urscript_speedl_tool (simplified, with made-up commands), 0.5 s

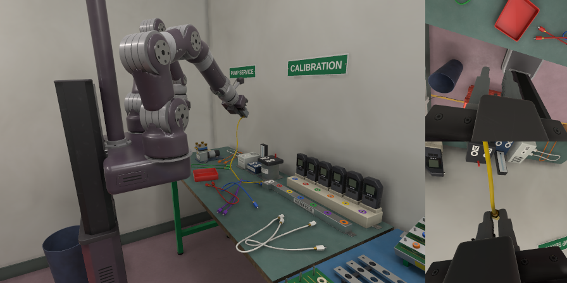R 134 163 1104, 48 60 64, -80 0 60, 12. L -167 227 1276, 1 100 0, 51 0 -86, 23. Base. Camera 533, -1 25 97, 100 5 0

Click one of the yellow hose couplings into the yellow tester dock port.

right: speedl(in_tool([-0.119, -0.022, -0.067, 0.26, 0.00, 0.20]), a=5)
right: rq_move(255)
left: speedl(in_tool([0.000, 0.000, 0.000, 0.00, 0.00, 0.00]), a=5)
left: rq_move(193)
set_base([0.000, 0.000, 0.000])
